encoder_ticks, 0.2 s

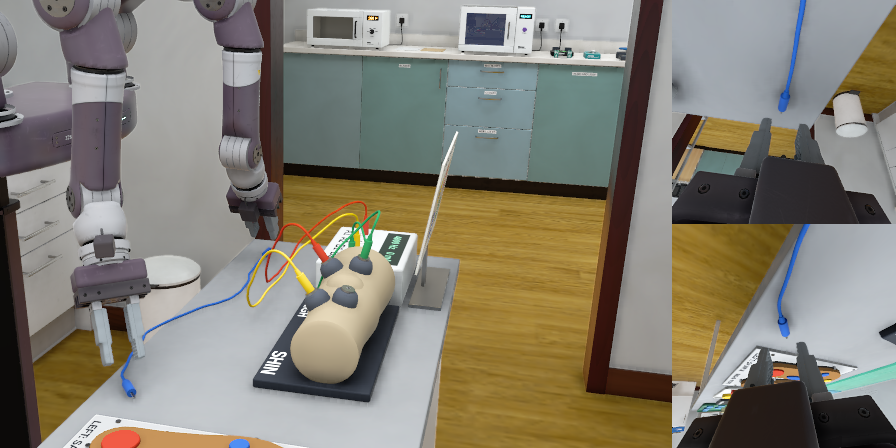R joints 3 15 94 78 -139 37 6, 322 -292 837, 34 -42 -84, 76 65 -2, 31. L joints -9 42 53 87 -87 33 4, 350 266 838, 3 54 -84, -100 6 0, 31. Torso joints 806. Base. Camera 781 -1132 1323, -19 93 -31, 98 20 2
2083,2221,3113,2933,464,2474,2121,31,1947,2528,2655,3033,1054,2421,2089,31,806,0,0,2048

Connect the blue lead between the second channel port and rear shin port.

2083,2224,3113,2931,465,2474,2121,31,1946,2531,2654,3030,1055,2420,2089,31,806,0,0,2048
